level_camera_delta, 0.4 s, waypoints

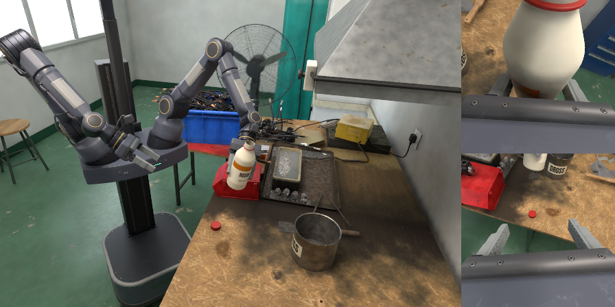R -252 540 851, 80 59 -4, 9 -19 -98, 97. L 46 582 856, -19 53 -82, -97 -23 7, 70. Camera 1592, 1 51 86, 100 -2 0

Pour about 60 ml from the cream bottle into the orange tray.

R540540500480482520493 L490490600508487518490
